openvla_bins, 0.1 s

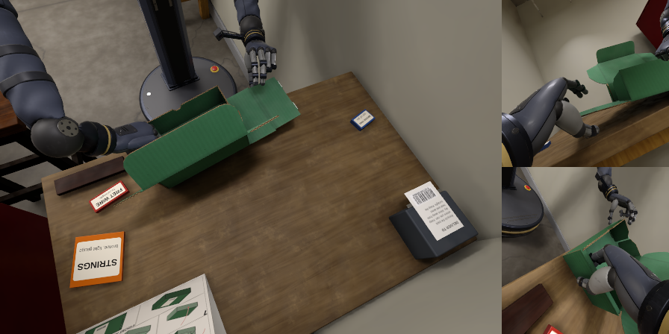R -245 -31 653, 13 52 85, 65 -69 32, 5, tips 17 36 124, 23 59 125, 7 53 124, -10 43 56, -22 42 51. L 13 -221 704, 5 100 5, -17 -4 98, 73, tips 15 -3 124, 24 -91 125, 6 -91 125, -10 -40 66, -21 -39 60. Base. Camera 631, 5 -39 -92

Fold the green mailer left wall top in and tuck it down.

128 128 128 128 128 128 0 128 128 128 128 128 128 128 128 128 128 128 128 128 128 128 131 134 126 126 129 128 194 128 128 128 128 128 128 128 128 128 128 128 128 128 128 128 128 128 128
